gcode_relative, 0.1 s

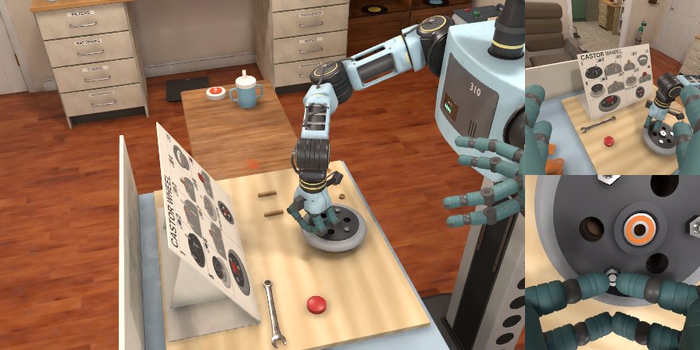R 454 7 59, -1 0 -100, -48 88 0, 3, tips 19 -10 109, 19 10 109, -19 6 108, -19 -6 108. L 334 346 445, 78 -56 -27, -55 -83 11, 112, tips 19 66 131, 19 -66 131, -19 -66 131, -19 66 131. Base. Camera 721 883 942, -14 -78 -62, -98 21 -4

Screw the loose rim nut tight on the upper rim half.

T1 G91 G1 X-0.1 Y-3.7 Z0.1 A-0.1 B-0.4 C-11.0 S0.0
